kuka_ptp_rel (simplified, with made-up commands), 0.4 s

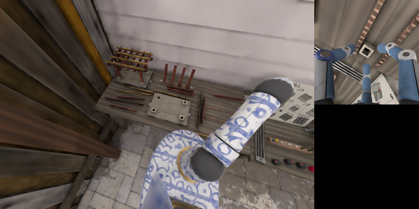R joints 27 60 -18 72 13 57 -43, 479 -346 91, -15 1 -99, 99 -4 -15, 51, tips 0 -33 147, 29 17 147, -29 17 147. Torso joints 577. Base. Camera 3 170 824, 47 14 -87, 29 -96 0

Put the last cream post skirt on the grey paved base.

PTP_REL {A1 1.81, A2 3.68, A3 -0.03, A4 -4.36, A5 0.36, A6 0.77, A7 0.55}
GRIP(51.3)
